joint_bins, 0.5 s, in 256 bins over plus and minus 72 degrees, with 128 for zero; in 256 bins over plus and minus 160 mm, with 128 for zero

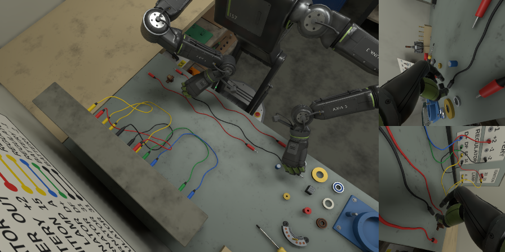R joints 89 -1 -118 113 58 -114 105, 360 -67 42, 0 -64 -77, 100 -2 1, 10, tips 15 29 124, 15 64 125, 7 44 74, -10 40 66, -21 39 60. L joints 41 89 -76 129 10 -71 54, 367 476 35, 1 63 -77, -100 2 -1, 10, tips 15 -29 125, 16 -64 125, 7 -44 74, -10 -40 66, -22 -39 59. Torso joints 457. Base. Camera 732 302 922, -26 -27 -93, -64 77 -5

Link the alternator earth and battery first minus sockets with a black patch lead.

126 128 125 128 125 129 129 26 128 128 128 128 128 128 128 128 128 128 128 128 128 128 128 127 127 127 126 126 129 129 27 128 128 128 128 128 128 128 128 128 128 128 128 128 128 128 128 128 128 128
